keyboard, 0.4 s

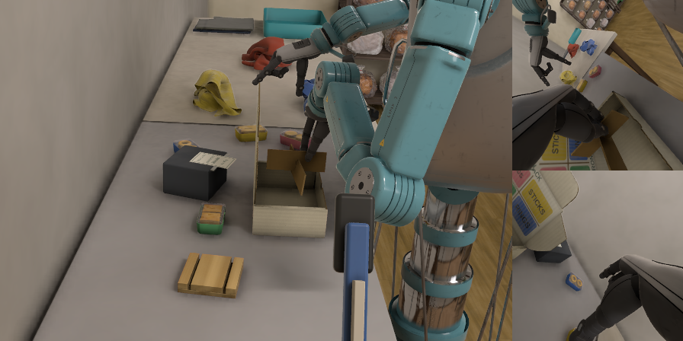R 75 447 1504, -32 93 17, -93 -27 -24, 72, tips 15 -12 123, 16 105 124, 6 44 74. L 135 507 1226, -20 98 1, 3 2 -100, 0, tips 15 -42 124, 21 -53 126, 5 -54 125. Base. Camera 641, 2 41 91, 100 -5 0

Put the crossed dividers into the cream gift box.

R> x1 L> a17 f50 s3 i2 e3 l1
